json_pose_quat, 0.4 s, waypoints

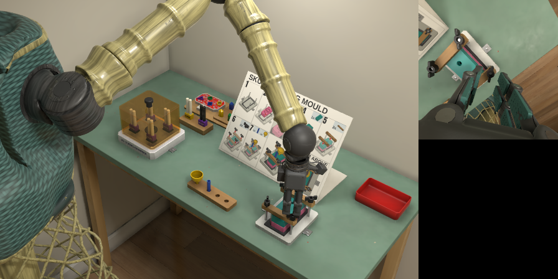R 351 -723 133, 1 0 -100, -94 -33 -1, 34. Base. Camera -764 -1054 1230, 70 38 -60, 47 -88 0
{"arm": {"position": [0.351, -0.723, 0.133], "rotation": [0.000, -0.815, 0.580, -0.004], "gripper": 0.034}, "base": [0.000, 0.000, 0.000]}

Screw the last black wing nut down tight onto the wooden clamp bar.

{"arm": {"position": [0.359, -0.683, 0.137], "rotation": [-0.001, -0.974, 0.225, -0.004]}}
